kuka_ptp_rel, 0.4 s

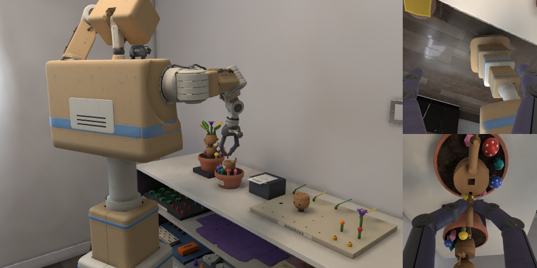R joints 94 3 -126 44 -52 29 -1, 551 -150 155, 11 18 -98, -81 58 1, 5, tips 0 -11 145, 0 11 146. L joints 152 5 -145 71 -83 70 -142, 404 245 505, 0 0 -100, 0 -100 0, 126, tips 0 75 146, 0 -74 147. Torso joints 589. Base. Camera -841 -809 565, 85 49 -20, 50 -87 -1

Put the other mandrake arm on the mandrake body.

R: PTP_REL {A1 -1.17, A2 -1.57, A3 -1.57, A4 -3.54, A5 0.11, A6 2.69, A7 -0.28}
R: GRIP(0.0)
